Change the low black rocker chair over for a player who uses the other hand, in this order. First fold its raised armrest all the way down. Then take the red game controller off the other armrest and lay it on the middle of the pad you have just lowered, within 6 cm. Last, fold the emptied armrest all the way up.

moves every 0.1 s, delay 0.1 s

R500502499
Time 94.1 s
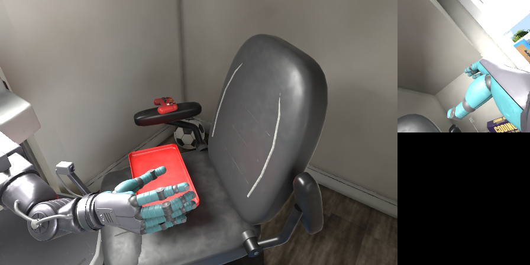C538 R488593333583494555548459422093t515490622i521603619m504605623r487605619l472601598e413606338

R500503499
R500506499e500497500
R500511499e500502500
R500515499e500507500
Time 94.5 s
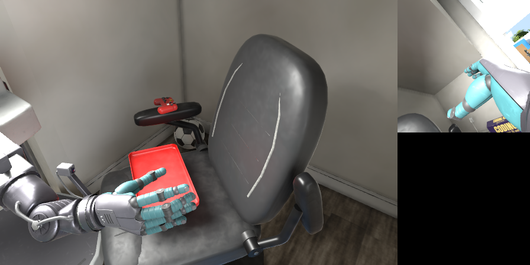C538 R488595333583494555548459422093t515490622i521603619m504605623r487605619l472601598e413607338

R500518499e500510501
R501522499e500514500
R501526499e500518501
R500529499e500519500
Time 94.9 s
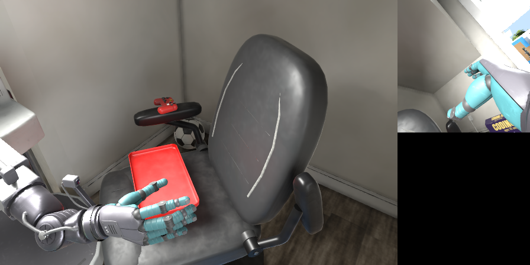C538 R488603333583494555548459422093t515490622i521603619m504605623r487605619l472601598e413615338

R500525499e500516501
R500523499e500514500
R500522499e500514500
R500522499e500513500
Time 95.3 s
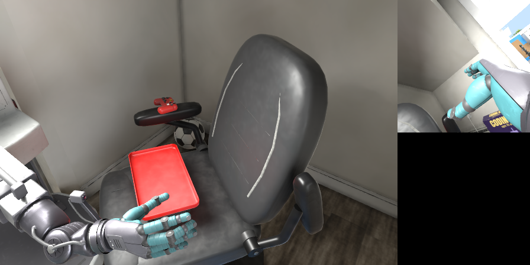C538 R488614333584494555548459422093t515490622i521603619m504605623r487605619l472601598e413626338

R500521499e500512500
R500520499e500512500
R500521499e500513501
R500524499e500515501
